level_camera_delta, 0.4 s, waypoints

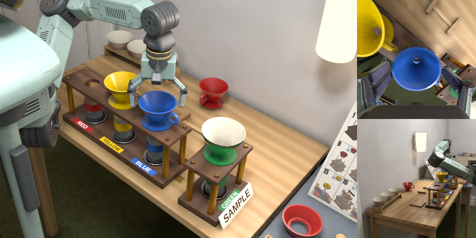R -17 681 914, 0 100 0, 100 0 -4, 115. Base. Camera 906, 4 62 78, 100 -6 0

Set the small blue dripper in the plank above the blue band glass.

R492481507500500500500 B500500500
